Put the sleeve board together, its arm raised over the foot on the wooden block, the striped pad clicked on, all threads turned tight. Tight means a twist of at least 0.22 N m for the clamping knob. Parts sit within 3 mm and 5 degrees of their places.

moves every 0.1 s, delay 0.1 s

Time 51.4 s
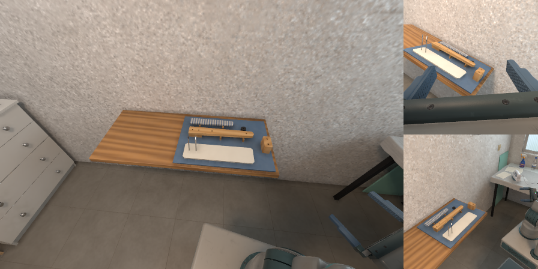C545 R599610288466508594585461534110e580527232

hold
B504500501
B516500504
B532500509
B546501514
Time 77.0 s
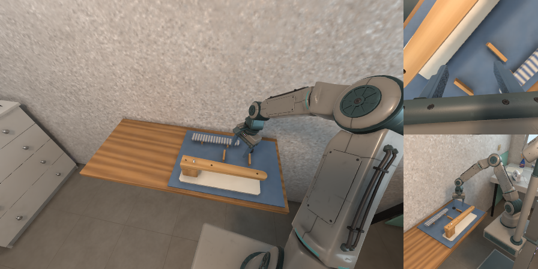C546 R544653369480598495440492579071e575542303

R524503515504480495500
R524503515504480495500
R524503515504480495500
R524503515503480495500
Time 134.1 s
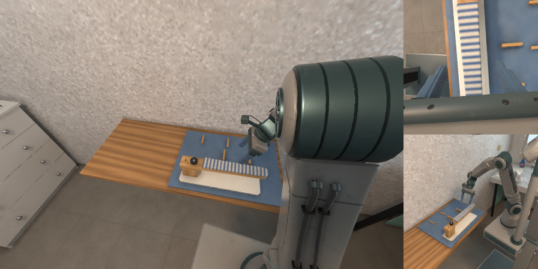C546 R538632348460591508519500598075e532525280

hold
hold
hold
hold
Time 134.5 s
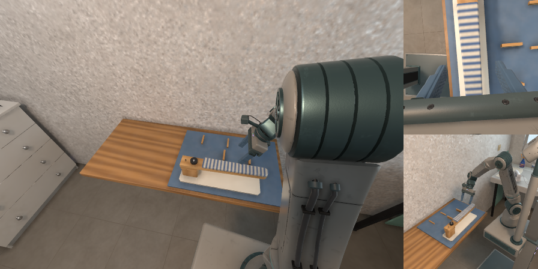C546 R538632348460591508519500598075e532525281

done
